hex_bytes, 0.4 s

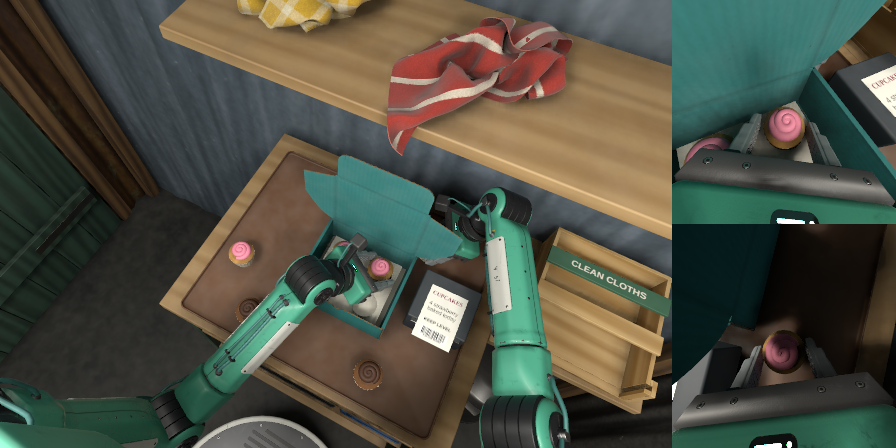R 224 859 403, -45 89 5, 8 -2 100, 56. L 104 858 349, 67 64 37, 47 1 -88, 62. Base. Camera 901, 1 88 47, 100 -1 0

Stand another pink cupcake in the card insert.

80C7FF7EA80080080087A8187FB7EC8008008006E6800800800
